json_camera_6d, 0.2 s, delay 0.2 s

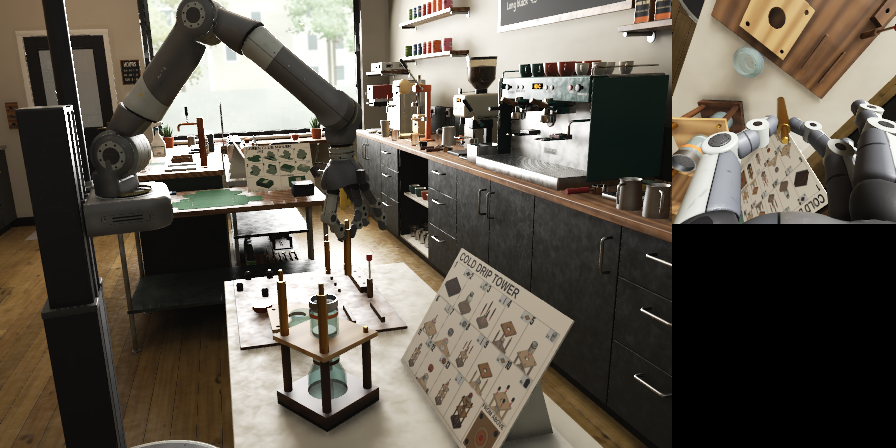R 27 15 1357, 7 96 27, 71 -24 66, 10, tips 0 -19 175, 30 96 176, 0 15 177, -30 95 176. Base. Camera 1427, -4 -97 -25
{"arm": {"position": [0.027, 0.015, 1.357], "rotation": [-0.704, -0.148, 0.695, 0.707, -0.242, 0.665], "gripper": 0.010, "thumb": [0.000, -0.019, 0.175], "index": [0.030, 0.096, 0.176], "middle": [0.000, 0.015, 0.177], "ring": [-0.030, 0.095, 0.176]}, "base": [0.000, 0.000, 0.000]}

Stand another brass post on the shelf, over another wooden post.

{"arm": {"position": [0.037, 0.015, 1.255], "rotation": [-0.702, -0.146, 0.697, 0.709, -0.239, 0.664], "gripper": 0.000, "thumb": [0.000, 0.008, 0.161], "index": [0.030, 0.096, 0.176], "middle": [0.000, -0.026, 0.153], "ring": [-0.030, 0.094, 0.176]}, "base": [0.000, 0.000, 0.000]}
